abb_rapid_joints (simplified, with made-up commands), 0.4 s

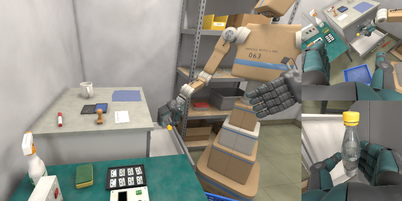R joints 9 17 85 -3 -68 56, 555 -433 773, 43 -32 -84, 50 -70 52, 52, tips 0 -43 180, 43 34 183, 14 34 183, -14 34 183, -43 34 183. L joints 38 13 92 63 -94 35, 606 26 1104, 19 -78 -59, -98 -13 -14, 156, tips 0 97 180, 43 -93 183, 14 -93 183, -14 -93 183, -43 -93 183. Torso joints 598. Camera 1381 16 1362, -75 -52 -42, -59 81 4
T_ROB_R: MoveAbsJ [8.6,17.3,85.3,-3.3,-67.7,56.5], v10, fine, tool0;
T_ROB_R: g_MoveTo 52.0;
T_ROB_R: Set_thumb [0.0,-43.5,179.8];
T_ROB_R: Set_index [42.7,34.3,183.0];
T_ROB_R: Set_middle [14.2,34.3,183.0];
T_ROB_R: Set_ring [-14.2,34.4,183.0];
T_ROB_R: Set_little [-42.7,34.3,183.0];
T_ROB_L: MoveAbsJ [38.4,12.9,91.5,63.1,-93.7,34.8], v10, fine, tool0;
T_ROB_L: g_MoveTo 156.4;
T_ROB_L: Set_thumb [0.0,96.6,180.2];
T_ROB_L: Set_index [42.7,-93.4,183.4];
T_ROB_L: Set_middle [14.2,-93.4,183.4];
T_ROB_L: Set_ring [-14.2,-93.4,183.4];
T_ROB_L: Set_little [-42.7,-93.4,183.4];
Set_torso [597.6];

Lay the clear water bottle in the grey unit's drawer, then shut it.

T_ROB_R: MoveAbsJ [19.1,16.5,66.0,-3.5,-73.5,49.7], v200, fine, tool0;
T_ROB_R: g_MoveTo 37.0;
T_ROB_R: Set_thumb [0.0,-31.6,177.8];
T_ROB_R: Set_index [42.7,29.2,181.9];
T_ROB_R: Set_middle [14.2,29.2,181.9];
T_ROB_R: Set_ring [-14.2,29.2,181.9];
T_ROB_R: Set_little [-42.7,29.2,181.9];
T_ROB_L: MoveAbsJ [38.4,12.9,91.6,63.2,-93.7,34.8], v10, fine, tool0;
